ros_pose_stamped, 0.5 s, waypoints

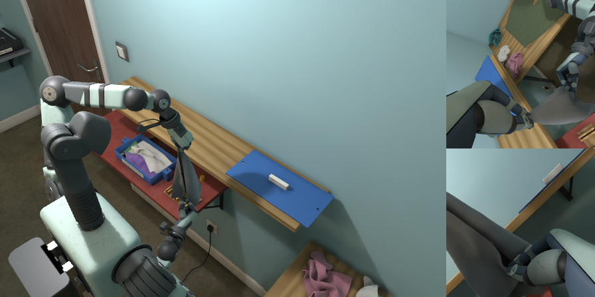R 390 46 1085, 47 87 11, 88 -47 0, 0, tips 12 35 105, 14 42 105, 5 38 53, -9 36 47. L 413 76 1304, 15 34 -93, -22 93 30, 0, tips 10 -36 105, 14 -43 105, 5 -38 53, -8 -36 47. Base. Camera -97 -621 2116, 52 51 -69, 71 -71 1
right_pose: {position: {x: 0.3896, y: 0.0455, z: 1.0847}, orientation: {x: -0.571, y: -0.343, z: -0.642, w: 0.381}}
right_gripper: {position: 0.0000}
right_thumb: {thumb_x: 0.0117, thumb_y: 0.0349, thumb_z: 0.1047}
right_index: {index_x: 0.0143, index_y: 0.0417, index_z: 0.1051}
right_middle: {middle_x: 0.0053, middle_y: 0.0379, middle_z: 0.0528}
right_ring: {ring_x: -0.0085, ring_y: 0.0358, ring_z: 0.0471}
left_pose: {position: {x: 0.4134, y: 0.0761, z: 1.3045}, orientation: {x: -0.095, y: 0.978, z: 0.164, w: 0.091}}
left_gripper: {position: 0.0000}
left_thumb: {thumb_x: 0.0103, thumb_y: -0.0360, thumb_z: 0.1051}
left_index: {index_x: 0.0140, index_y: -0.0428, index_z: 0.1054}
left_middle: {middle_x: 0.0054, middle_y: -0.0380, middle_z: 0.0527}
left_ring: {ring_x: -0.0083, ring_y: -0.0360, ring_z: 0.0468}
base: {forward: 0.0000, left: 0.0000, turn_left: 0.000}

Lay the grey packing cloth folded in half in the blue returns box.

right_pose: {position: {x: 0.3900, y: 0.0454, z: 1.0844}, orientation: {x: -0.571, y: -0.343, z: -0.641, w: 0.381}}
right_thumb: {thumb_x: 0.0174, thumb_y: 0.0679, thumb_z: 0.0855}
right_index: {index_x: 0.0213, index_y: 0.0109, index_z: 0.0846}
right_middle: {middle_x: 0.0054, middle_y: 0.0379, middle_z: 0.0527}
right_ring: {ring_x: -0.0085, ring_y: 0.0350, ring_z: 0.0476}
left_pose: {position: {x: 0.4139, y: 0.0759, z: 1.3044}, orientation: {x: -0.095, y: 0.978, z: 0.163, w: 0.091}}
left_gripper: {position: 0.0002}
left_thumb: {thumb_x: 0.0143, thumb_y: -0.0541, thumb_z: 0.0982}
left_index: {index_x: 0.0175, index_y: -0.0245, index_z: 0.0974}
left_middle: {middle_x: 0.0055, middle_y: -0.0380, middle_z: 0.0526}
left_ring: {ring_x: -0.0083, ring_y: -0.0361, ring_z: 0.0467}
base: {forward: -0.0132, left: 0.1056, turn_left: 0.002}
